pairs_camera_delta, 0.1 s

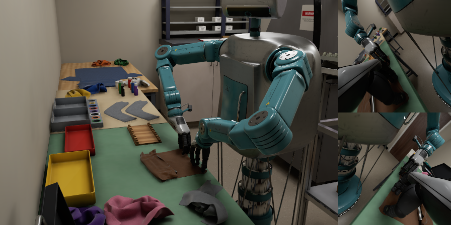R 60 152 1400, 0 96 28, 31 26 -91, 43, tips 16 18 124, 21 76 125, 4 76 125. L 115 200 1252, -2 94 33, 33 32 -89, 42, tips 16 -19 124, 21 -76 125, 4 -76 125. Base. Camera 589, 0 -95 -31

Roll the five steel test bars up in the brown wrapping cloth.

R: position x=+2 y=+4 z=+4 rotation rx=-0.2 ry=+0.3 rz=-0.4 grip=+1 thumb thumb_x=+1 thumb_y=+0 thumb_z=+0 index index_x=+0 index_y=+0 index_z=+0 middle middle_x=+0 middle_y=-1 middle_z=+0 | L: position x=+3 y=+5 z=+1 rotation rx=+0.4 ry=-0.2 rz=-0.5 grip=+1 thumb thumb_x=+1 thumb_y=-1 thumb_z=+0 index index_x=+0 index_y=+2 index_z=+0 middle middle_x=+0 middle_y=+0 middle_z=+0 | base forward=+0 left=+0 turn_left=+0.0
